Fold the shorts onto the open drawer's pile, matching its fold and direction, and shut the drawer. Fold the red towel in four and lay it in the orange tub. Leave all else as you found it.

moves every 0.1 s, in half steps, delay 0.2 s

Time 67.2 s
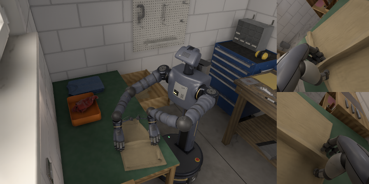C535 R471787487500600500519500402055t515512625i521579625m504585625r488580622l473582610e483739587 L525787498500600500480500598027t516470622i521428625m504426624r488426622l472425609e570713468

Rt500501499l500498500 Lt500504501m500503500r500504500l500503500
Rm500499500 Lt500504501i500501500l500502500
Rr500498500l500498500 Lm500502500
Rm500499500 Lr500501500l500501500
Rm500499500 Ll500501500
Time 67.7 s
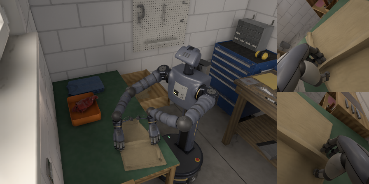C535 R471787487500600500519500402054t515511624i521577625m504583625r488575622l472577609e483739587 L525787498500600500480500598030t515475624i521430625m504429625r488434622l472432609e570713468

Lt500503500
Rm500499500
hold
Lt500502501
Rr500499500l500499500
hold
hold
Lr500501500
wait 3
R500500500r500501500l500501500 L499500501t500502500i500499500m500500501r500499500l500499500
R500494500t500500501i500502500r500505500l500505500 L499496501t500507501i500494501m500495501r500492500l500492501
R500488500t500499500i500505500m500501500r500509500l500509500 L500488503t500511500i500489500m500490500r500486500l500485501
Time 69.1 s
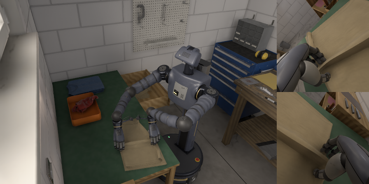C535 R471787487500600500519500402053t515511624i521577625m504582625r488573622l472575609e483739587 L525787498500600500480500598032t515477624i521430625m504429625r488435622l472433609e570713468

R500480500i500506500r500510500l501507500 L500480500t500511500i500488500m500489499r500489500l501486500
R501472499t500499500l500506500 L500474500i500492500m500492500r500489500l501491499
R503468500m500501500 L500472500m500496500r500493500l500494499
R501470501 L500474500
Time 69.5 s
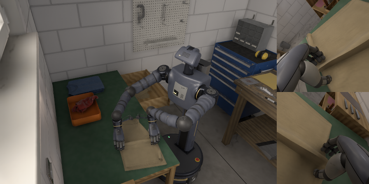C535 R471785487500600500519500402056t515511624i521581625m504582625r488581622l472583610e483738587 L525785498500600500480500598050t515486624i521420625m504421625r488423622l472420610e570712467

R501476501 L500476500t500501500
R504482504 L500484497500504500500
R505488511500502500500 L500490494500508500500e504484496
R511492526500506500500 L500494486500510500500e507476493
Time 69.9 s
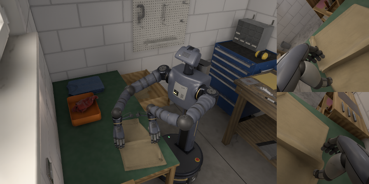C535 R471779488500600500520500402058t515510625i521583625m504583625r488584622l472586610e482736588 L525779498500600500480500598058t515489624i521416625m504417625r488417622l472414609e571709467

R516494540500506500500 L498494477500512500500e513470490
R521496554500506500500 L498496469500512500500e517466486
R525496562501506499500 L500496465500512500500e520470486
R526494563501506499500 L498496460500512500500e527482480
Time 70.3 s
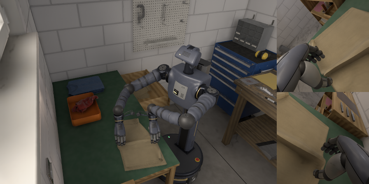C535 R473777493500600500517500401058t515510625i521583625m504583625r488584622l472586610e480735594 L525777495500600500487500599058t515490624i521416625m504417625r488417622l472414609e572704465

R526498563501506499500 L500498459500512500500e529494478
R527496557500506500500 L503498462500512500500e527488482
R527502555500506500500e495502556 L502502465500512500500e526492484
R525502550500506500500 L501502466499512501500
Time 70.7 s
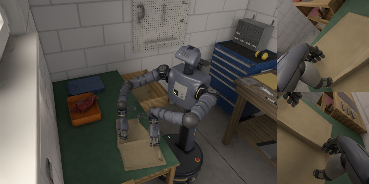C535 R478776506500600500512500401058t515510625i521583625m504583625r488584622l472586610e478736608 L524777487500600500496500600058t515490624i521416625m504417625r488417622l472414609e578700461

R524504549501506499500 L502502465499512501500
R530512549501506499500 L505508462500512500500e533506480
R528510548500506500500 L505508462500510500500e532510481
R526512545500506500500 L504510466500510500500
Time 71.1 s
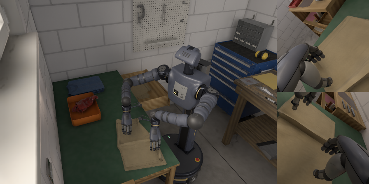C535 R484776517500600500507500400058t515510625i521583625m504583625r488584622l472586610e477737620 L525777480500600500505500600058t515490624i521416625m504417625r488417622l472414609e583699458

R522514537501506499500 L502510470500512500500
R516516529501506499500 L504512477500512500500
R511516520500506500500 L503514483500510500500
R505516511 L503516489
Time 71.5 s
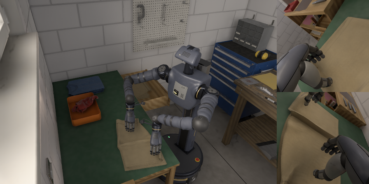C535 R489779526500600500503500400058t515510625i521583625m504583625r488584622l472586610e479737629 L526779472500600500514500599058t515490624i521416625m504417625r488417622l472414609e590700454

R504516507 L500516494
R501516504 L500514497
R501514501 L501512499
R500510500 L500510500
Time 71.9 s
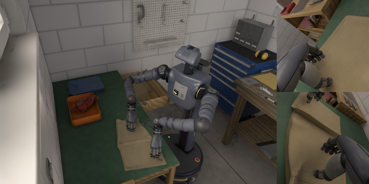C535 R491782529500600500500500400058t515510625i521583625m504583625r488584622l472586610e480738633 L526782470500600500518500598058t515490624i521416625m504417625r488417622l472414609e592702453

R500506500 L500508500
hold
hold
hold
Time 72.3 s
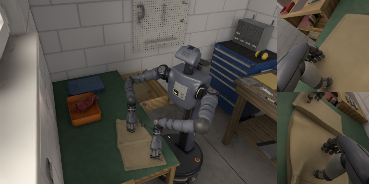C535 R491785530500600500500500400058t515510625i521583625m504583625r488584622l472586610e481739633 L526785470500600500518500598058t515490624i521416625m504417625r488417622l472414609e591703453

R500506500 L500506500
R500512500 L500512500
R503514500 L500512500
R500508500 L500508500
R500504500
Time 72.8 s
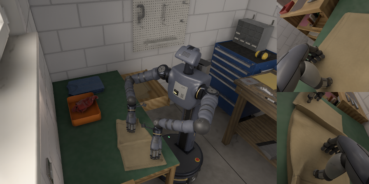C535 R491786530500600500500500400058t515510625i521583625m504583625r488584622l472586610e481740633 L526786470500600500518500598058t515490624i521416625m504417625r488417622l472414609e591704453

R500502503 L501504499
R498502504i501500500 L502504496
R497502506 L502502493500500500500
R497502508i501500500 L502502493
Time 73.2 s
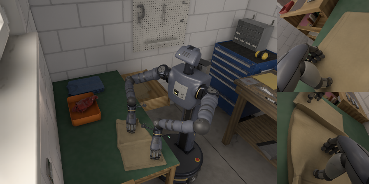C535 R491787530500600500500500400058t515510625i521583625m504584625r488584622l472586610e481740633 L526787470500600500518500598058t515490624i521417625m504417625r488417622l472414609e591705453

R495502510 L503502492t500499500
R494502511 L503502489
R493502513 L503502489
R494502514i499499500 L503502489m499498501
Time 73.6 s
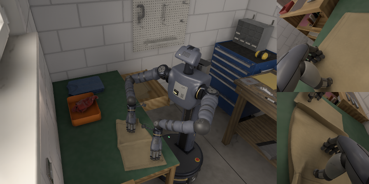C535 R491787531500600500500500400058t515511625i522584625m504584625r488584622l472586610e481739635 L526787469500600500518500598058t515490624i521417625m504418625r488417622l472414609e592705453

R494502514m500499500 L503502489
R494502511t499498500 L502502487
R495502510 L503504489t500498500
R496502507 L502504490i500499500
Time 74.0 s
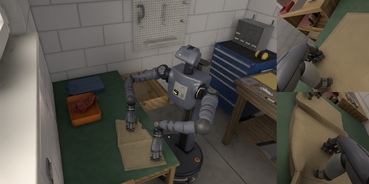C535 R489787534500600500500500400058t515511625i521584625m504584625r488584622l472586610e482738638 L527787467500600500518500598058t515490624i521417625m504417625r488417622l472414609e593705452

R496500507 L502502493m500497500
R497492506 L502496493
R498486504t500497500i500499500 L502492496e504490499
R500488500t500498500 L500492497e499490501
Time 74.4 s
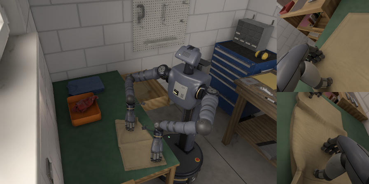C535 R489787536500600500500500400058t515511625i521584625m504584625r488584622l472586610e482738640 L527787465500600500518500598057t515490624i521417625m504418625r488417622l472414609e594705452

R500494500t500500499 Lt500501500m500499500
Rt500501500 Lt500501500m500501500
hold
hold
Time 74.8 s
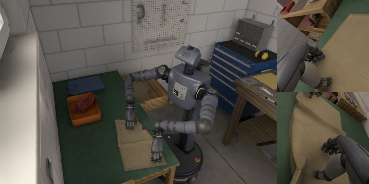C535 R488785536500600500500500400059t515509624i521583625m504583625r488584622l472586610e481737640 L527785464500600500518500598058t515489624i521416625m504415625r488417622l472414609e594703452

R501492499i500501500m500501500r500501500l500501500 L511500500t500501500r500499500l500499500
R501486499t500499500 L523500501
R500482497 L528500501
R500482497i500501500 L528500501t500501500
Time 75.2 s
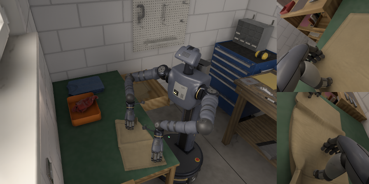C535 R488784536500600500500500400059t515510624i521583625m504583625r488584622l472586610e481737640 L528786464500600500518500598058t515490624i521416625m504416625r488416622l472413609e595703452

R499482496 L530500502
R499484496 L530500502
R495482491500502500500 L532500502
R493480484500504500500 L534500504
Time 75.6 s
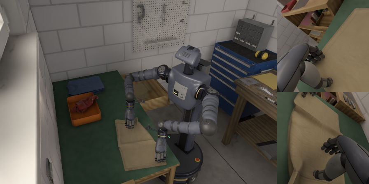C535 R488780535500600500500500400060t515509624i521584625m504584625r488585622l472587610e481736639 L535786465500600500518500598059t515490624i521416625m504416625r488416622l472413609e600703450

R488480476500506500500 L537500504e524494494
R484482468 L537500504e523494495
R481484463500504500500 L534500507e524496494
R481488460500506500500 L528498509e520498495
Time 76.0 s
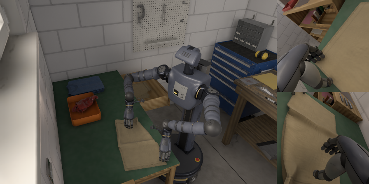C535 R486776531500600500497500400060t515509624i521584625m504584625r488585622l472587610e480735636 L542785465500600500518500598059t515491624i521416625m504416625r488416622l472413609e605703448

R477492455500508500500 L519486512
R476496451500508500500 L511476517
R476498448500508500500 L501468524
R476498446500510500500 L492466529
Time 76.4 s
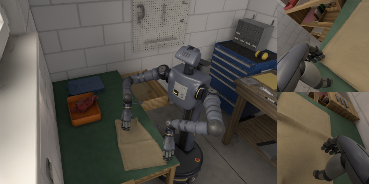C535 R482774522500600500492500400060t515509624i521584625m504584625r488585622l472587610e478736627 L547784468500600500518500598059t515491624i521416625m504416625r488416622l472413609e609702448

R475500444500510500500e497496445 L483474535500502500500
R473502443500510500500 L478486540497506500500
R473502440501510501500 L469494549497506500500
R476504440501510501500 L463494554497506500500e431496523
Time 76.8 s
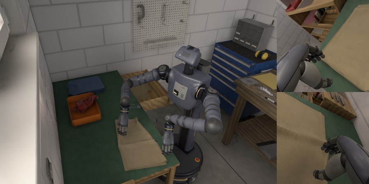C535 R476774511501600501486501401060t515509624i521584625m504584625r488585622l472587610e477736615 L545778474500600500519501598059t515491624i521416625m504416625r488416622l472413609e606699448

R478504441501510501500 L459496558499506501500
R478504444500510500500 L459496558497508500500
R480506450500510500500 L462498553497508500500
R484508457500510500500 L466498546
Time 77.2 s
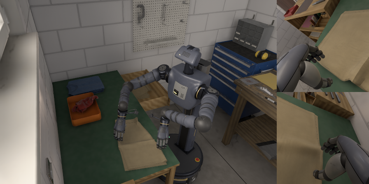C535 R471775498501600502478502402060t515509624i521584625m504584625r488585622l472587610e478736602 L537777486499600498523503597059t515491624i521416625m504416625r488416622l472413609e592699453

R487510463 L472504540499502501500e455506526
R490514469 L478512535e460510527
R491518476 L481518526e468512522
R493522484 L485520519
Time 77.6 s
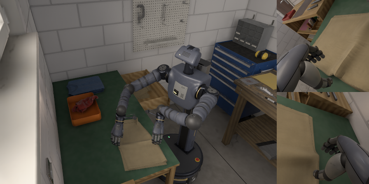C535 R468777489501600502473503404060t515509624i521584625m504584625r488585622l472587610e481735592 L530777495499600496527504596059t515491624i521416625m504416625r488416622l472413609e580701459

R496520490 L493520510
R499522499 L500522503
R500518500 L500518500
R501518501 L500516500
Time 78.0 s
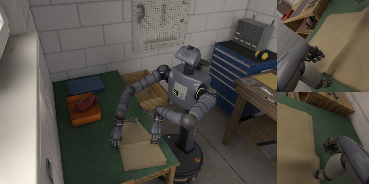C535 R466781486501600502473503404060t515509624i521584625m504584625r488585622l472587610e482737588 L528782499499600496527505596059t515491624i521416625m504416625r488416622l472413609e575704463

R501518501 L500516500
R500518500 L500516500
L500510500
L500504500
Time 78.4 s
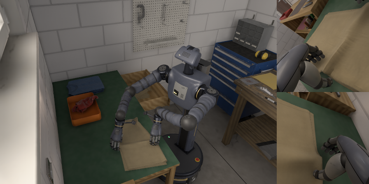C535 R466785486501600502473502404060t515509624i521584625m504584625r488585622l472587610e483738588 L528785499499600496527504596059t515491624i521416625m504416625r488416622l472413609e575706463

hold
hold
R501506501 L500506500
R500512500 L501512499
R500512500 L500510500
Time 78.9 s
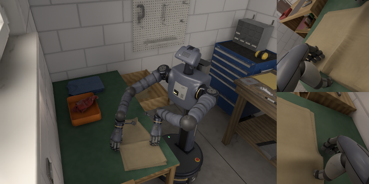C535 R466786486501600502473502404060t515509624i521584625m504584625r488585622l472587610e484739588 L528786499499600496527505596059t515491624i521416625m504416625r488416622l472413609e574707463

Lm500499500
Rt501501500 Li500499500
Rt501501500
Rt501504500i500496500m500496500r500496500l500497500 Lt500496500i500504500m500504500r500504500l500505500
R500504503t501505500i500495500m500495500r500495500l500496500 L500504497t500495500i500505500m500505500r500505500
R501502504i500495500m500495500 L500502494t500495500l500505500
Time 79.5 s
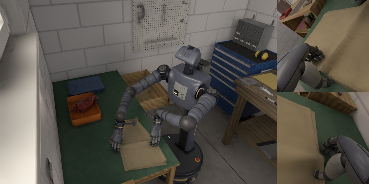C535 R467787486501600502473502404060t515509624i521584625m504584625r488585622l472587610e484740588 L528787499499600495527505596059t515491624i521416625m504416625r488416622l472413609e574708464

R501502504t500505500i500495500m500495500r500495500l500497499 L500502494t500495500i500505500m500505500r500505500l500505500
R501504504t500505500i500495500m500495500r500495500l500497500 L499504496t500496500i500505500m500505500r500505500l500505500
R503504506i500495500m500495500r500495500l500496500 L499504496t500496500i500505500m500505500r500506500l500505500
R501504507t501505500i500495500m500495500r500494500l500495500 L499504496t500496500i500505500m500505500r500506500l500505500
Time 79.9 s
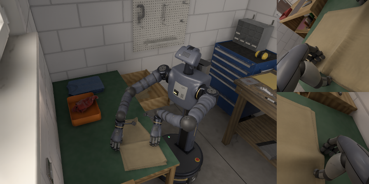C535 R467787487501600502473502404052t515512624i521579625m504578625r488580622l472582609e484740588 L527787498499600495527505596051t515486624i521420625m504420625r488421622l472419609e575708463

R500504506t501505500i500495500m500495500r500494500 L499504496t500496500i500505500m500505500r500506500l500505500
R500504506t501505500i500495500m500495500r500494500l500496500 L499504496t500495500i500505500m500505500r500506500l500505500
R501504507t501505500i500495500m500495500r500494500l500495500 L499504496t500495500i500505500m500505500r500506500l500505500
R501504507t501505500i500494500m500495500r500494500l500495500 L500504497t500495500i500506500m500505500r500506500l500505500
